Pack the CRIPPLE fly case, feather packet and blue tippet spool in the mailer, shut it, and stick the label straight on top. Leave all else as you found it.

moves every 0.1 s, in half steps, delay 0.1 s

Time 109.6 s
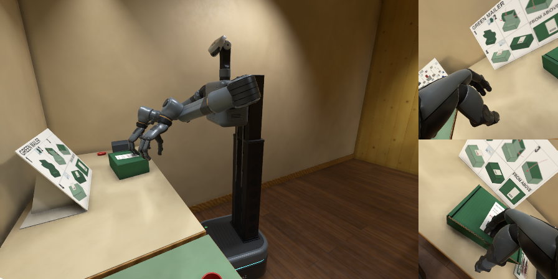C515 R400585515520597515422525443057t513498624i526571624m506572625r485572621e438543608 L438567445500600500570500571050t517486624i527420625m506420625r484419621e528502408

hold
R501504502
R501486502
R499460502
R484438515t500497499
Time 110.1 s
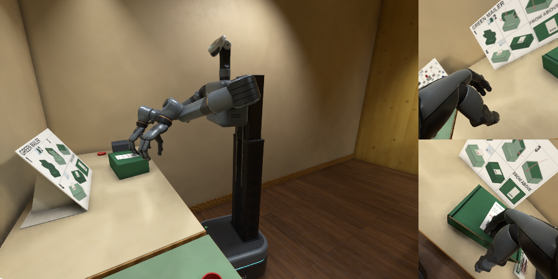C515 R400580515521597515422526443057t513498624i526572625m506572625r485572621e437541608 L438567445500600500570500571050t517486624i527420625m506420625r484419621e528502408

R466436533t499494499
R448448549t499492498
R436462557
R431470563t499496499
R431472563
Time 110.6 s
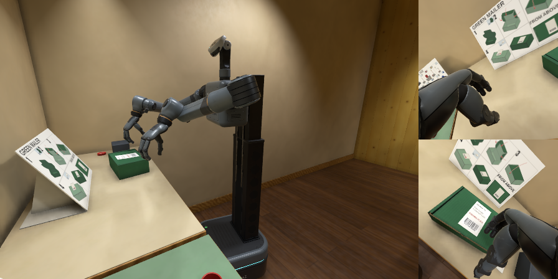C515 R387569528521597515422526443066t512489622i526572625m506572625r485572621e436534615 L438567445500600500570500571050t517486624i527420625m506420625r484419621e528502408

R431472563
R433472562
R440476556
R448480547
R465486529t500499500
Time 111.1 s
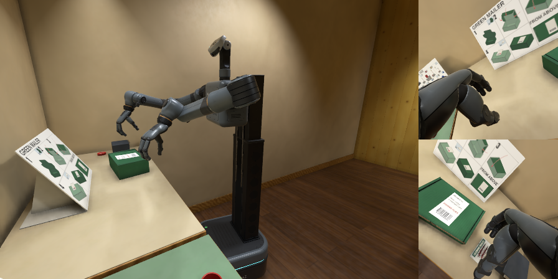C515 R370563544521597515422526443067t512488622i526572625m506572625r485572621e436528619 L438567445500600500570500571050t517486624i527420625m506420625r484419621e528502408

R487494512
hold
hold
hold
hold
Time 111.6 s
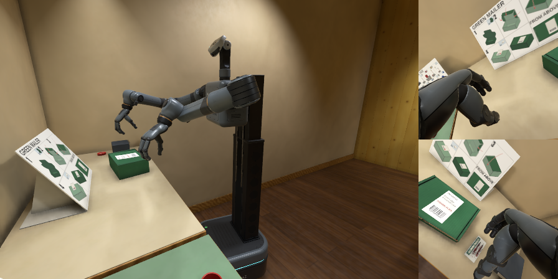C515 R369562545521597516422526443068t512488621i526572625m506572625r485572621e436528619 L438567445500600500570500571050t517486624i527420625m506420625r484419621e528502408

hold
hold
hold
hold
hold
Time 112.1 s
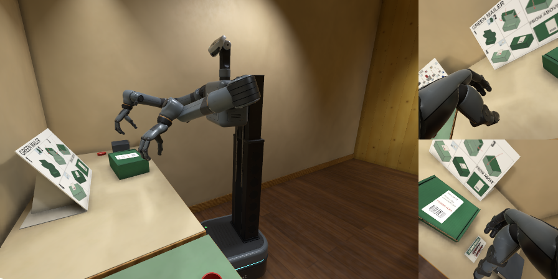C515 R369562545521597516422526443067t512488621i526572625m506572625r485572621e436528619 L438567445500600500570500571050t517486624i527420625m506420625r484419621e528502408

hold
hold
hold
hold
hold
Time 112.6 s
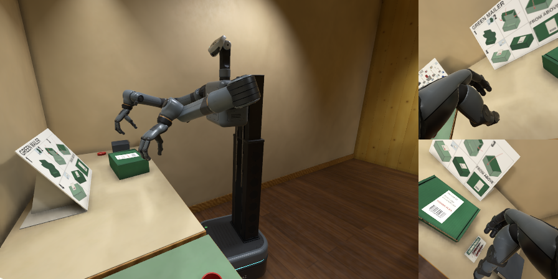C515 R369562545521597516422526443067t512488621i526572625m506572625r485572621e436528619 L438567445500600500570500571050t517486624i527420625m506420625r484419621e528502408

done
